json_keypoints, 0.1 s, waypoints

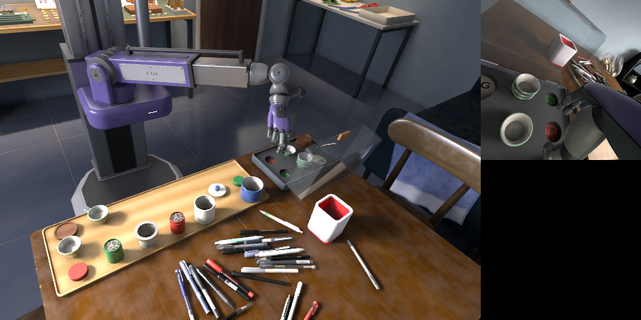R 637 393 81, 0 0 -100, 88 -47 0, 57, tips 15 11 122, 24 83 123, 6 83 123, -8 31 77, -18 32 69. Base. Camera 1216 -217 682, -61 47 -64, 54 84 10
{"arm": {"points": [637.1, 392.3, 201.2, 603.0, 410.9, 81.3, 671.2, 374.9, 81.1], "thumb": [14.9, 11.1, 121.8], "index": [23.7, 83.4, 122.9], "middle": [6.2, 83.2, 122.9], "ring": [-8.4, 31.1, 77.3], "little": [-18.0, 32.2, 69.3]}, "base": [0.0, 0.0, 0.000]}

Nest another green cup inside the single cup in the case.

{"arm": {"points": [635.9, 333.0, 203.2, 601.6, 351.3, 83.4, 668.8, 314.5, 83.1], "thumb": [14.8, 11.1, 121.8], "index": [23.7, 83.6, 122.9], "middle": [6.2, 82.9, 122.9], "ring": [-8.2, 31.5, 77.5], "little": [-17.9, 31.9, 71.1]}, "base": [-0.7, -0.2, -0.001]}
